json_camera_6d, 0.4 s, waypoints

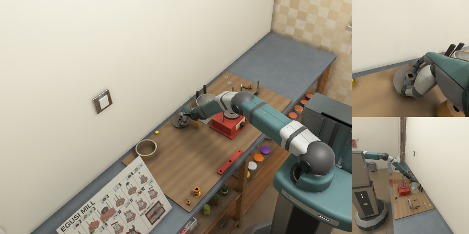R 20 23 1885, -46 64 62, -3 -71 70, 11, tips 17 27 107, 17 65 108, 5 40 64. Base. Camera 1378, -8 -70 -71
{"arm": {"position": [0.020, 0.023, 1.885], "rotation": [-0.889, -0.305, -0.341, -0.026, -0.709, 0.704], "gripper": 0.011, "thumb": [0.017, 0.027, 0.107], "index": [0.017, 0.065, 0.108], "middle": [0.005, 0.040, 0.064]}, "base": [0.000, 0.000, 0.000]}

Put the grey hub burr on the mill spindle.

{"arm": {"position": [0.019, 0.017, 1.879], "rotation": [-0.889, -0.305, -0.340, -0.025, -0.710, 0.704], "gripper": 0.000, "thumb": [0.019, 0.041, 0.100], "index": [0.021, 0.049, 0.099], "middle": [0.005, 0.040, 0.064]}, "base": [0.000, 0.000, 0.000]}
